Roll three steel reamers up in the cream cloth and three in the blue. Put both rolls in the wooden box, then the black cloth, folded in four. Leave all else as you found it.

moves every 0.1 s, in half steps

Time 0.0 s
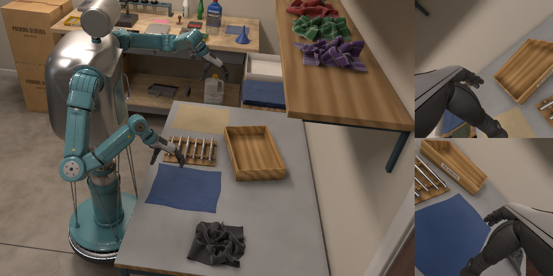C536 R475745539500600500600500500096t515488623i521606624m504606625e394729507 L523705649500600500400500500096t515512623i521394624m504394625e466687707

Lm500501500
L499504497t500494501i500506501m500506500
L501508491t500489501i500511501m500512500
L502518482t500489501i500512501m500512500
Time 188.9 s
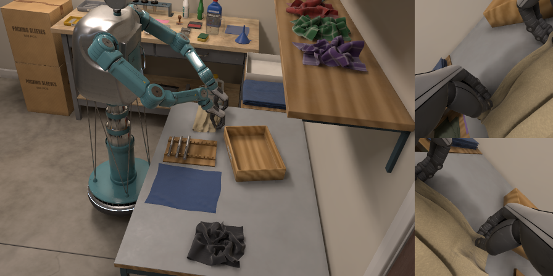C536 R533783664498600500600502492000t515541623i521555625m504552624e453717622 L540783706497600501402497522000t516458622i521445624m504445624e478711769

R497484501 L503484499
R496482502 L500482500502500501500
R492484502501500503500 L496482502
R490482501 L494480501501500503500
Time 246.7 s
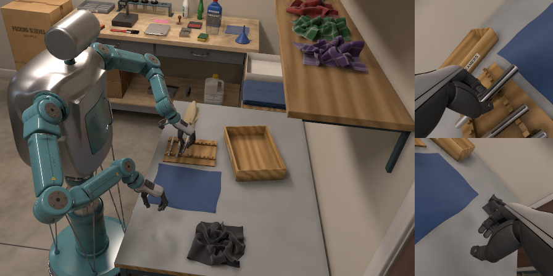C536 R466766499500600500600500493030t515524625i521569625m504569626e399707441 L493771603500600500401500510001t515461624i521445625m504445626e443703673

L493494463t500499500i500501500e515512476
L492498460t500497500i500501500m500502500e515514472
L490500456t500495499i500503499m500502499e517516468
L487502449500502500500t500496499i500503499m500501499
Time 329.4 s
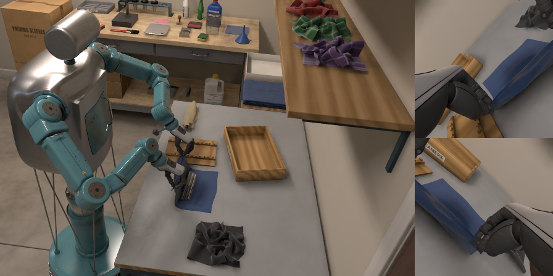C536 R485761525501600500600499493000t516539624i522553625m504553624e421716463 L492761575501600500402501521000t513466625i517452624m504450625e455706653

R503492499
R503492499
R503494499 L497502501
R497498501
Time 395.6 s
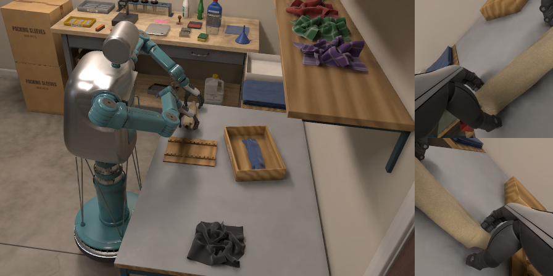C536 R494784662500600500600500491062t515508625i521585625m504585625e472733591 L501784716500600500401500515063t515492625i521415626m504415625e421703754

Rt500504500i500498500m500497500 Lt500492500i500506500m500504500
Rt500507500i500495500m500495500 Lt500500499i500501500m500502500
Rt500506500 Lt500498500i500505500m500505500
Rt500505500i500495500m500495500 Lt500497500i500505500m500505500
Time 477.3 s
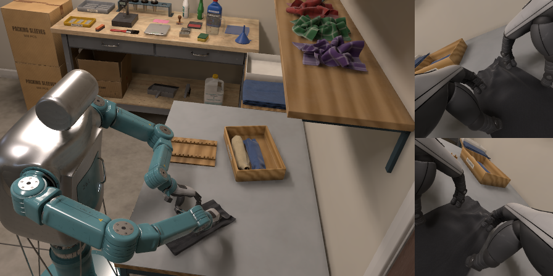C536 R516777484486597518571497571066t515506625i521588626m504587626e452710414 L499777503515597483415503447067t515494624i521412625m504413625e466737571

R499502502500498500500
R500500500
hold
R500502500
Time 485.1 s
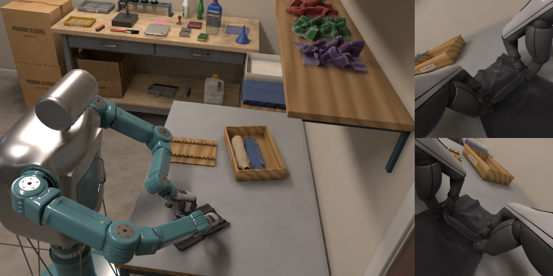C536 R515783484486597518570497571000t515535625i520549625m504551625e452715416 L500783503515597482416503446001t514464625i520450626m504447625e465739570

R501490498 L499490502
R501484498 L499484502
R501480498 L499482502
R501478498e502480497 L500480500
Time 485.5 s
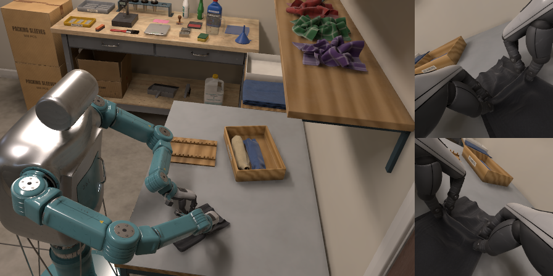C536 R515780484486597518570497571000t515535625i520549625m504551625e452713415 L500780503515597483416503446000t514464625i520449626m504447625e465738570

R501476498 L500478500
R501474498 L499474502
R501472498501500498500 L499472502501500498500
R501468498 L500470500
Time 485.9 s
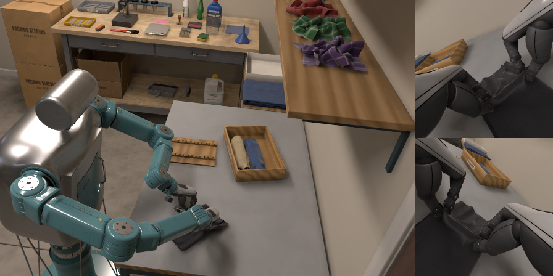C536 R515775484487597518570496571000t515535625i520549625m504551625e452709414 L500775503515597483416504446000t514464625i520449626m504447625e466736570

R501468498501500498500 L498470499e511482497
R501470498 L497472501503502499500
R501478498501500498500 L499480502
R501484498 L500486500
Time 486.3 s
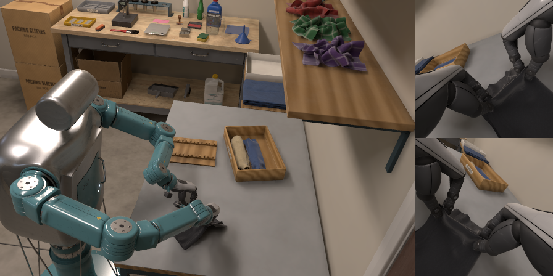C536 R515769484488597519570495571000t515535625i520549625m504551625e452706412 L500769503516597484415505447000t514464625i520449626m504447625e468733569

L500492500500500500500
hold
hold
R501486498501502498500 L502488501502500497500
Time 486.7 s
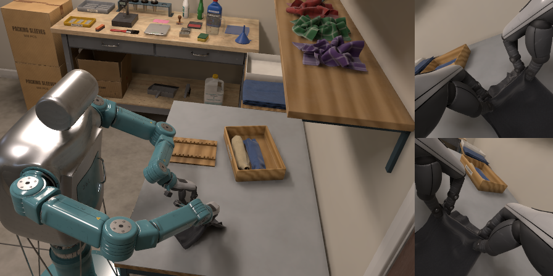C536 R515768484488597519570495571000t515535625i520549625m504551625e452706412 L500768503516597484415505447000t514464625i520449626m504447625e468733569

R502472497503502495500 L502474501503502495500
R502460497505504491500 L503460499506504494500e514472497
R500454496508506491500e490468478 L504456500507506493500e520454498
R500454496507508493500 L506456501507508493500e520450503
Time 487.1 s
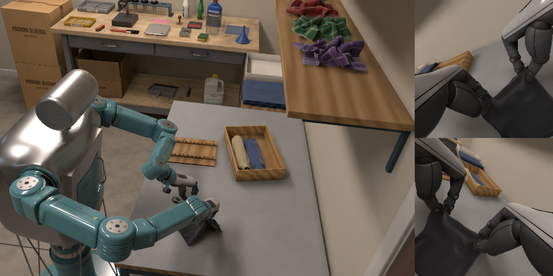C536 R516761484493597523572489569000t515535625i520549625m504551625e450701408 L501761503520597487414511449000t514464625i520449626m504447625e471727569

R501458494507508493500 L506460501505508491500e514456504
R501462494504508493500 L506462501505510491500e513456506
R500462493504510493500 L507464500504510493500e514452508
R500466493504512493500 L506468501505512496500e510454511
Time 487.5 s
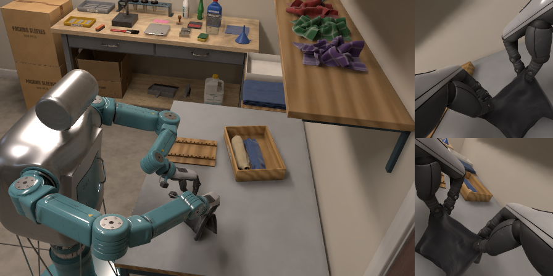C536 R516752483500596527576482563000t515535625i520549625m504551625e448694405 L502752503525596489412518456000t514464625i520449626m504447625e474717570

R498472492503514495500 L506472501505514496500e506460513
R495478490503516495500 L506478499503516495500e505462515
R492482486502518497500 L507482497502518497500e503470518
R490484482502522497500e484464488 L509484494502520497500e502480520
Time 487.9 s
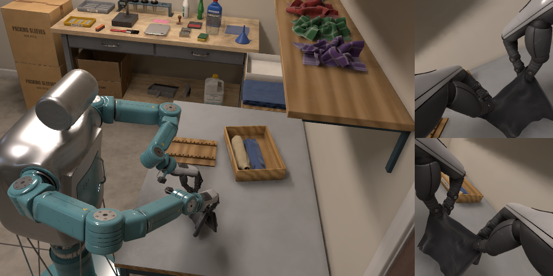C536 R515747481507596529582478554000t515535625i520549625m504551625e446686403 L504747503527595488408522467000t514463625i520449626m504447625e475709573

R487484480500524496500 L510484492502524497500
R486486477499526497500 L510486487502528497500
R487484475501528498500 L511486486499528497500
R487488475502528497500 L511486483499528497500
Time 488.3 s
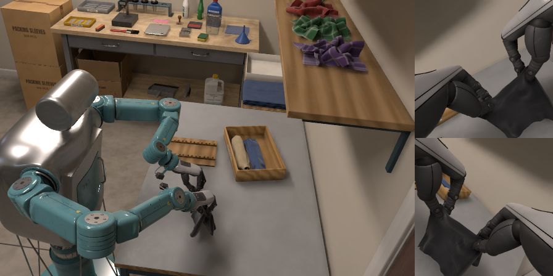C536 R513744476514595527590476537000t515535625i520549625m504551625e442685398 L506744500527595484404524485000t514463625i520449626m504447625e475707577

R487488475500528496500 L512488481499530497500
R489488477499528497500 L513490482499528497500
R488490481501526498500 L512490484499526497500
R490494482501522498500 L509492485499522497500
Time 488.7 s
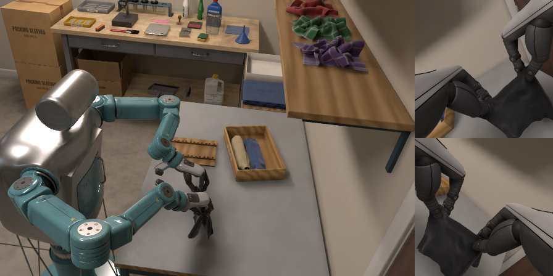C536 R511742471522594525595473518000t515535625i520549625m504551625e439688394 L508742496525595479404526504000t515463625i520449626m504447625e474706581

R491496485498518499500 L508492486499518497500
R493496489498512499500 L508494491499514497500
R495496492498508499500e497490498 L506498494500510500500
R498500496500504500500
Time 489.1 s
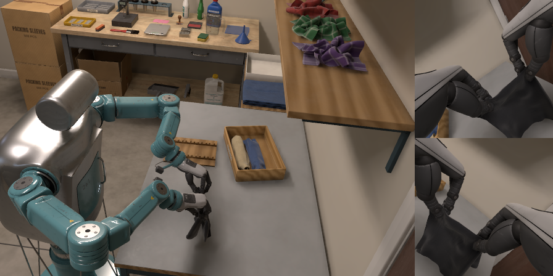C536 R509741469525594522596472508000t515535625i520549625m504551625e439688393 L510741493524594477405527514000t515463625i520449626m504447625e474705582

hold
hold
hold
hold
hold
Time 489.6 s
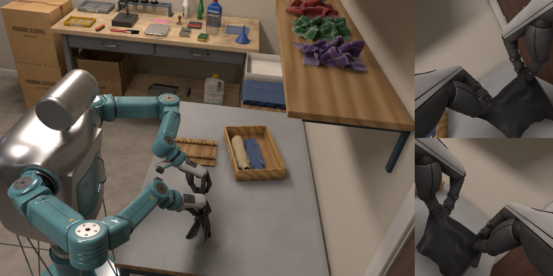C536 R509741469525594522596472508000t515535625i520549625m504551625e439688393 L510741493523594476405527515000t515463625i520449626m504447625e474705582

hold
hold
hold
B500504501
B501512502
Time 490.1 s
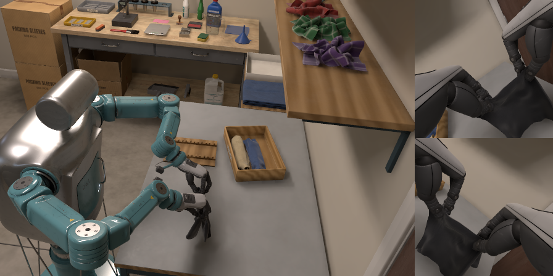C536 R509741469525594522596472508000t515535625i520549625m504551625e439688394 L510741494523594476405527515000t515463625i520449626m504447625e474705583

B503521504
B504529505
R502500501 B504537507
B504544508
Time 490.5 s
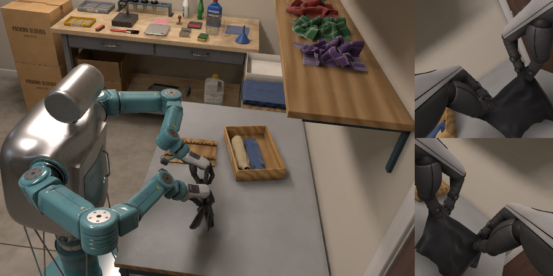C536 R513741483525594522596472509000t515535625i520549625m504551625e444688406 L513741507524594477405527513000t515463625i520449626m504447625e476705596

B505551510
B506556511
B506561511
B506564512
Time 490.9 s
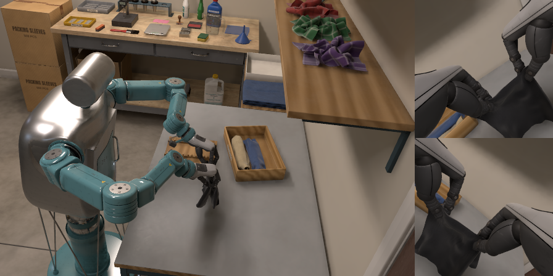C536 R520741512524594523595472512000t515535625i520549625m504551625e453687433 L519741536524594478404527510000t515463625i520449626m504447625e479705623

L499498502 B507567513
B507568513
B507568513
B507567513
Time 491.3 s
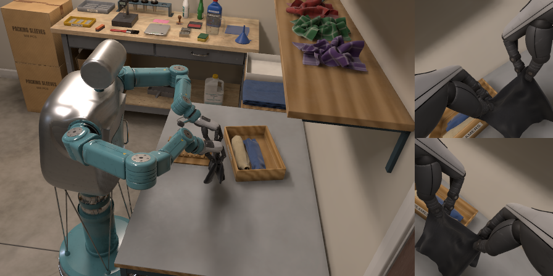C536 R526741547523594524595473516000t515535625i520549625m504551625e463687465 L525741571525594478404527506000t515463625i520449626m504447625e481705657

B507565512
B506562511
B506558511
B505552510
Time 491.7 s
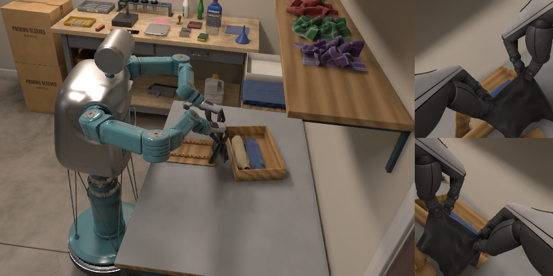C536 R531741580522594525594473520000t515535625i520549625m504551625e471687496 L529741604526594479404527503000t515463625i520449626m504447625e482705688

B505546509
B504539508
B503532506
B502523504
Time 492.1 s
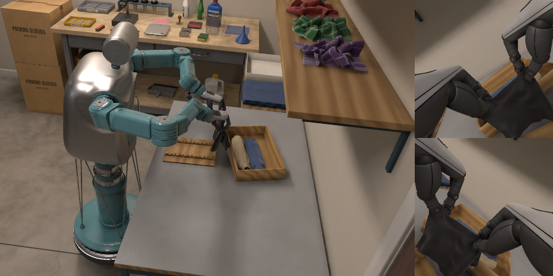C536 R534741601522594525594473522000t515535625i520549625m504551625e475687516 L531741625526594480404527500000t515463625i520449626m504447625e482705708

B502514503
B501506501
hold
hold
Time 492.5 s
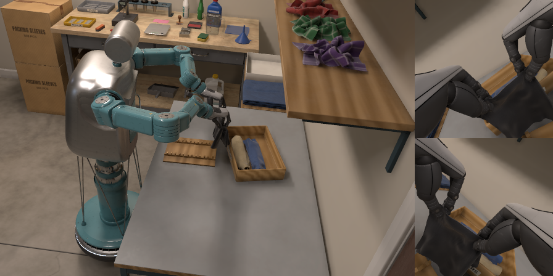C536 R534741605522594525594473522000t515535625i520549625m504551625e476687520 L531741630527594480404527500000t515463625i520449626m504447625e482705712

hold
hold
hold
hold
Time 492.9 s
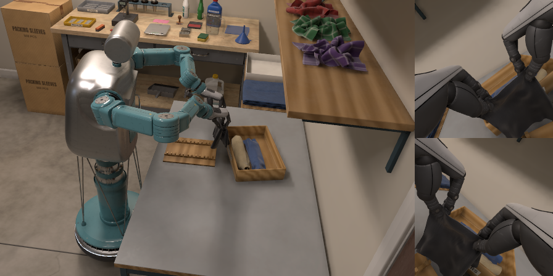C536 R534741605522594525594472522000t515535625i520549625m504551625e476687520 L531741629527594480404527500000t515463625i520449626m504447625e482705712

hold
R500500500 L500500500
hold
R500498500
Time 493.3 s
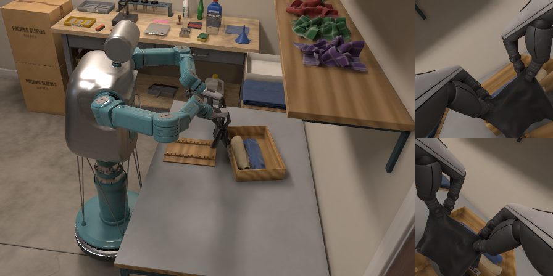C536 R534741605522594525594472522000t515535625i520549625m504551625e476688520 L531741629527594480404527500000t515463625i520449626m504447625e482705712

L500498500
Re501504498 Le504506500
R500498500e502510497 L500498500e509512501
Re503514495 Le511516502
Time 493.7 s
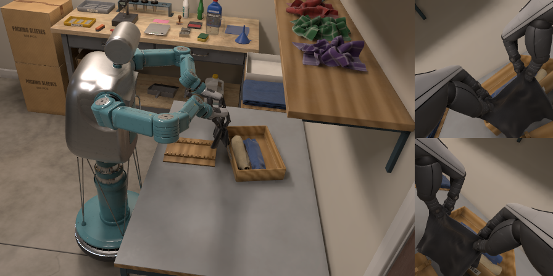C536 R534741605522594525594473522000t515535625i520549625m504551625e476689519 L531741629527594480404527500000t515463625i520449626m504447625e483707712

Re503514495 L500496500e513516501
Re503516495 Le513518501
Re503518495 Le514520500
Re503518495 Le514518500
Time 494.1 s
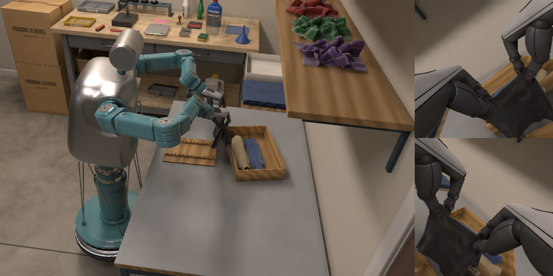C536 R534740605522594525593472522000t515535625i520549625m504551625e477692518 L531740629527594480404527500000t515463625i520449626m504447625e486710712

Re505520496 Le514520500
R500500500e505518496 L500500500e514518500
Re505516496 Le514516500
R500502500e504514498 Le512514500
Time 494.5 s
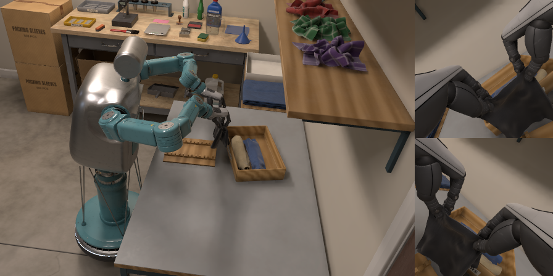C536 R534741605522594525593472522000t515535625i520549625m504551625e479696517 L531740629527594480404527500000t515463625i520449626m504447625e489715712

Re502508497 L500502500
hold
hold
hold
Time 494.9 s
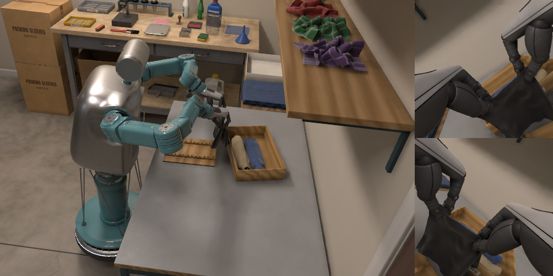C536 R534740605522594525593472522000t515535625i520549625m504551625e479697517 L531740629527594480404527500000t515463625i520449626m504447625e490716711

hold
hold
R505498491 L507498493
R513496482 L515496483
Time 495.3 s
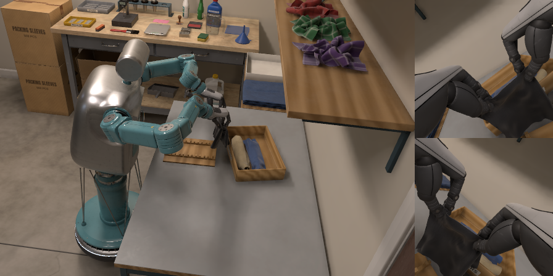C536 R534741605522594525593472522000t515535625i520549625m504551625e479697517 L531741629527594480404527500000t515463625i520449626m504447625e490716711

R526494469500502500500 L527494472500502500500
R536492461 L537492464
R544492456500502500500 L544490459500502500500
R545492457500504500500 L547490458500502500500
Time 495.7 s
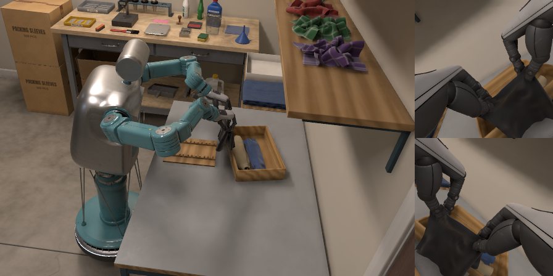C536 R542739597522594525594473521000t515535625i520549625m504551625e476698514 L539739622526595480404527501000t515463625i520449626m504447625e493715703

R545492465 L549492467
R546494475 L548494476499502497500
R546504486 L546502486
R544514494e514504516 L544514494e503502488
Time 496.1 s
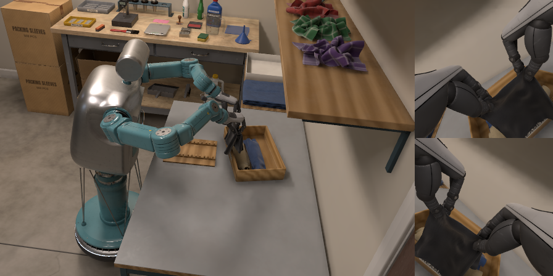C536 R552738592522594525594473520000t515535625i520549625m504551625e477700514 L549738616526594480404527502000t515463625i520449626m504447625e495715696

R542524498 L543524499499500502500
R542530498500500500500 L544530501
R543536499499500502500 L544538501
R543538499501500503500 L544540501499500502500
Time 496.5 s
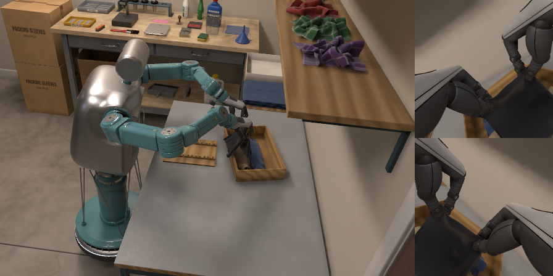C536 R561744591521595525594474520000t515535625i520549625m504551625e481702518 L558744616525595479403526502000t515463625i520449626m504447625e495718694

R542538500501500503500 L542538500
R542538500 L542538500499500502500
R543540503498500503500 L543540503500500504500
R542542505500500504500e525514536 L542542505500500504500
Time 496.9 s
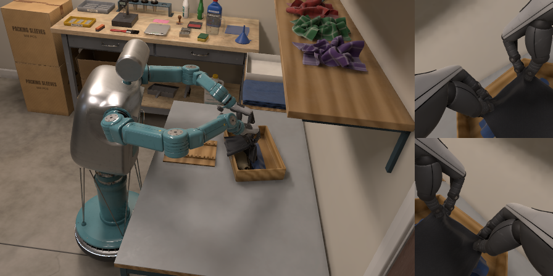C536 R570753592519595524595476520000t515535625i520549625m504551625e486707523 L567753616522595479403523502000t515463625i520449626m504447625e496722690

R538540503500502504500 L539540505500500504500
R534536502500502504500 L536538503500500504500
R531532503500500504500 L531532503500500504500
R529530502 L527530502
